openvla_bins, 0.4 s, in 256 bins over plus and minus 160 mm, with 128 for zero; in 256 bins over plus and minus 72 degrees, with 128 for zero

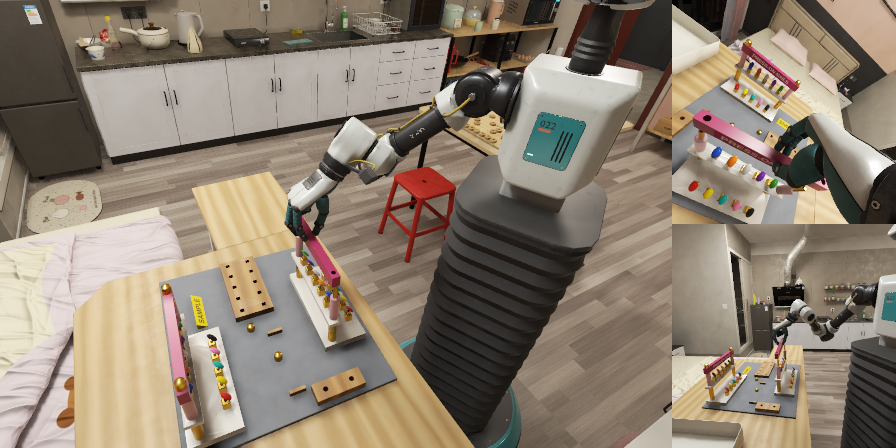R -60 18 854, -4 80 59, -91 22 -35, 13, tips 15 31 124, 24 59 126, 7 60 125, -10 42 57, -22 41 51. Base. Camera 801, 5 -78 -62

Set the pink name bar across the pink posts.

133 130 130 128 128 128 1 128 128 128 128 128 128 128 128 128 128 128 128 128 128 128 128 128 128
